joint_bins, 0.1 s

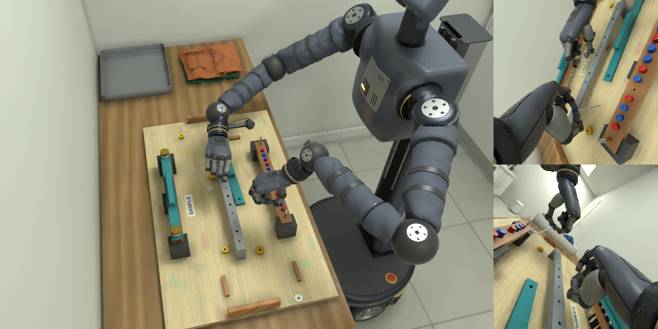R joints 49 22 -57 77 112 -41 -74, 579 69 109, 20 59 -78, 3 80 60, 8, tips 18 30 106, 18 64 107, 6 44 74, -10 40 66, -22 39 60. L joints 71 59 -83 130 38 -71 44, 487 196 133, 16 24 -96, -88 47 -3, 0, tips 18 -35 106, 19 -55 108, 6 -44 63, -10 -43 56, -22 -42 51. Torso joints 688. Base. Camera 721 911 1143, -16 -65 -75, -97 23 1

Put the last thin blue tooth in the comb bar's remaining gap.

128 128 128 129 128 128 128 23 128 128 128 128 128 128 128 128 128 128 128 128 128 128 128 136 103 117 127 115 99 135 0 128 128 128 128 128 128 128 128 128 128 128 128 128 128 128 128 128 128 128
